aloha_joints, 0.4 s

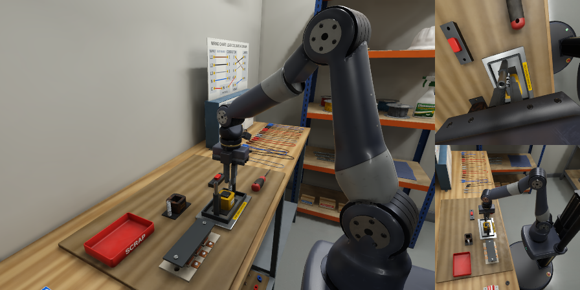R joints 22 27 93 0 60 -110, 442 -157 103, 0 0 -100, -100 4 0, 12. Torso joints 480. Base. Camera 194 477 489, 39 -85 -36, -91 -42 -1
[0.392, 0.472, 1.631, 0.004, 1.040, -1.926, 0.11, 0.480, 0.000, 0.000, 0.000]

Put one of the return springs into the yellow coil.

[0.391, 0.517, 1.661, 0.004, 0.963, -1.925, 0.08, 0.480, 0.000, 0.000, 0.000]
